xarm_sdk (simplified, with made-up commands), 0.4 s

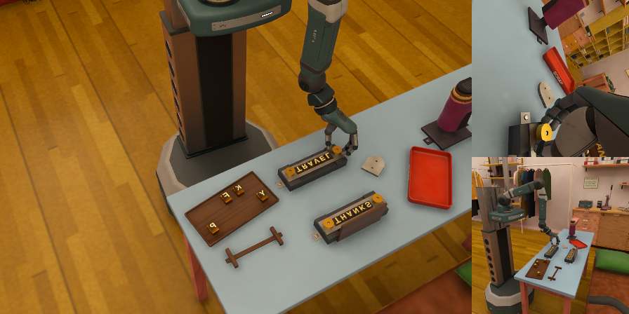R 478 198 771, 23 -21 -95, 67 74 0, 25, tips 15 26 124, 24 65 126, 6 67 125. Camera 1162 -397 1894, -55 22 -80, 38 92 -1
arm.set_servo_cartesian([478.1, 198.2, 771.0, 179.9, 18.1, 138.1])
arm.set_gripper_position(221)
arm.move_thumb(14.8, 26.0, 124.2)
arm.move_index(24.0, 65.2, 125.7)
arm.move_middle(6.1, 66.8, 124.9)

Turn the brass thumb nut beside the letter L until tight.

arm.set_servo_cartesian([478.4, 198.2, 771.3, 179.9, 18.1, 138.0])
arm.set_gripper_position(54)
arm.move_thumb(16.8, 45.9, 118.3)
arm.move_index(22.1, 52.3, 121.5)
arm.move_middle(6.3, 56.3, 121.3)
